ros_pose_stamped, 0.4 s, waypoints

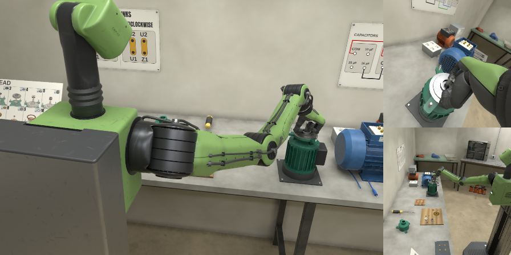R 673 -537 171, 20 10 -98, 39 -92 -1, 18, tips 18 24 107, 17 69 108, 6 45 62, -10 43 56. Base. Camera -515 -325 767, 87 17 -46, 20 -98 2
pose: {position: {x: 0.6726, y: -0.5368, z: 0.1707}, orientation: {x: -0.974, y: -0.195, z: -0.108, w: 0.028}}
gripper: {position: 0.0183}
thumb: {thumb_x: 0.0178, thumb_y: 0.0235, thumb_z: 0.1067}
index: {index_x: 0.0169, index_y: 0.0690, index_z: 0.1082}
middle: {middle_x: 0.0061, middle_y: 0.0447, middle_z: 0.0624}
ring: {ring_x: -0.0100, ring_y: 0.0433, ring_z: 0.0560}
base: {forward: 0.0000, left: 0.0000, turn_left: 0.000}

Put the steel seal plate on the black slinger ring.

pose: {position: {x: 0.6721, y: -0.5363, z: 0.1716}, orientation: {x: -0.975, y: -0.194, z: -0.108, w: 0.026}}
gripper: {position: 0.0222}
thumb: {thumb_x: 0.0178, thumb_y: 0.0205, thumb_z: 0.1067}
index: {index_x: 0.0171, index_y: 0.0723, index_z: 0.1086}
